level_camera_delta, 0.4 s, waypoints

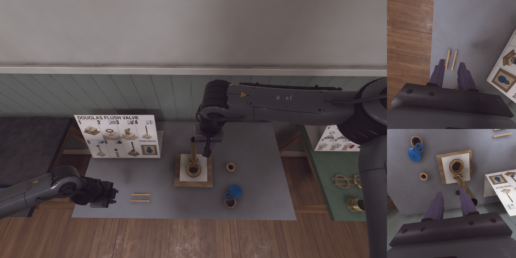R 47 586 238, -5 100 -4, -100 -5 -2, 38. L -363 772 63, 0 100 0, 0 0 100, 32. Base. Head 0 62. Camera 960, 0 88 47, 100 0 0

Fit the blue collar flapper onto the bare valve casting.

R586604450477547512500 L500500500500500500500 B500500500
